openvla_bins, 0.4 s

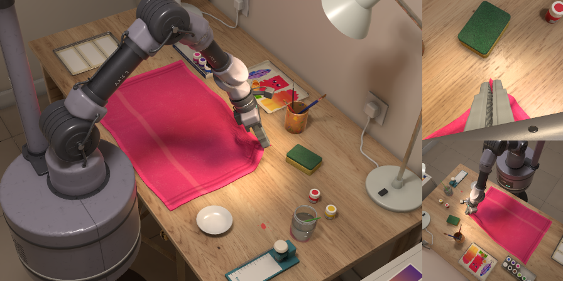R 160 4 1767, 41 71 58, 4 62 -78, 4. Camera 1321, 2 -71 -70

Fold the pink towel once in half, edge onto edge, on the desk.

101 119 97 120 75 121 10
